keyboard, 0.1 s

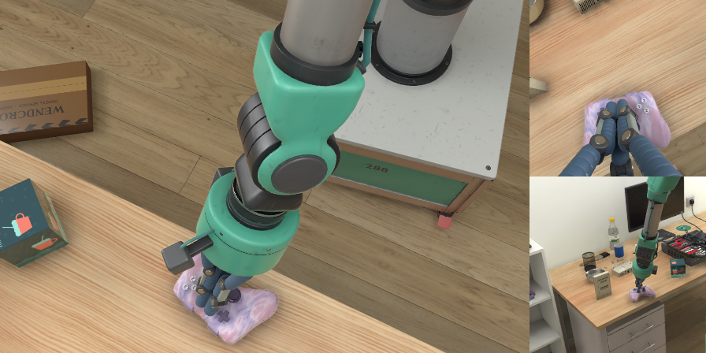R -76 739 127, -31 89 -34, -94 -24 25, 2. Camera 794, -1 93 37, 100 1 0

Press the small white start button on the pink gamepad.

> d1 r5 x2
